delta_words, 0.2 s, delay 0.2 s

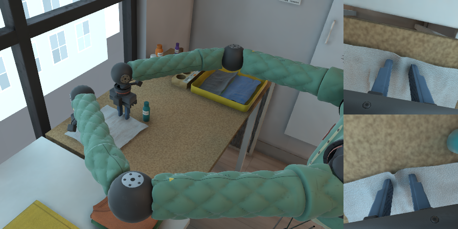R -156 867 1087, 0 100 1, 83 0 -55, 27. L -272 867 912, 0 100 0, -83 0 55, 28. Base. Camera 1661, 4 62 79, 100 -6 0

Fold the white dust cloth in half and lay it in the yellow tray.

R left 1 down 4 away 1 tipaway 0 close 15 L down 4 tipaway 0 close 15 B500500500
